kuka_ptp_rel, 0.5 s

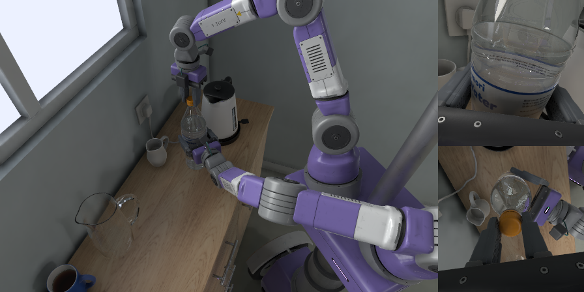R joints 36 8 -7 98 164 -61 106, 306 -503 314, 0 0 -100, -60 80 0, 31. L joints -39 103 27 60 126 34 -6, 304 -514 144, 7 -99 -11, -100 -7 0, 89. Torso joints 295. Camera 548 234 951, -28 -61 -74, -91 42 0

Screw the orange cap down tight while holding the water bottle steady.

R: PTP_REL {A1 -0.01, A2 0.05, A3 0.02, A4 -0.22, A5 -0.01, A6 -0.18, A7 -0.01}
R: GRIP(69.8)
L: PTP_REL {A1 0.00, A2 -0.03, A3 -0.09, A4 0.02, A5 -0.05, A6 0.06, A7 0.14}
L: GRIP(94.0)
